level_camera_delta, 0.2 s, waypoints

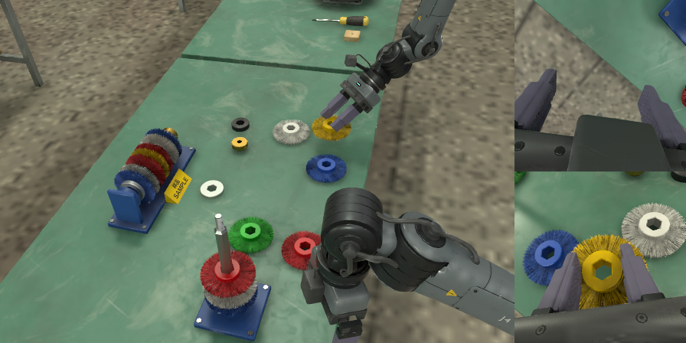R 141 771 1028, -74 60 -29, -36 0 93, 44. L 61 661 392, -12 99 -3, -23 0 97, 94. Base. Camera 850, -4 67 74, 100 6 0

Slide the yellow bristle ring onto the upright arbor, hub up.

R480474459500495500490 L500500499 B500500500
